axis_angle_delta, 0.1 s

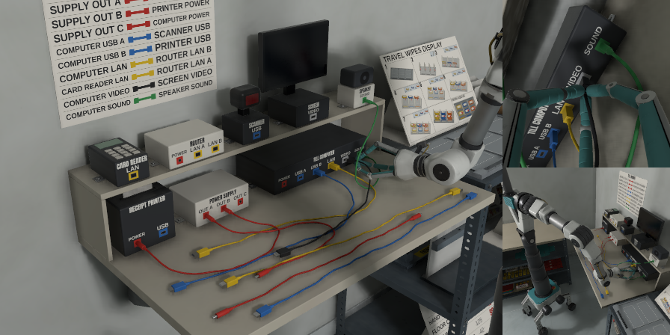R 427 -745 885, 87 -42 -27, -22 15 -96, 2, tips 0 -9 199, 6 3 200, -6 3 200. Base. Camera 107 860 1621, 35 -84 -42, -93 -38 -1

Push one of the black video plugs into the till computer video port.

position: 0.4 0.0 -0.2; gripper: 0.0; thumb: 0.0 0.5 -0.2; index: -0.7 -0.4 -0.3; middle: 0.6 -0.4 -0.3
base: 0.0 0.0 0.0
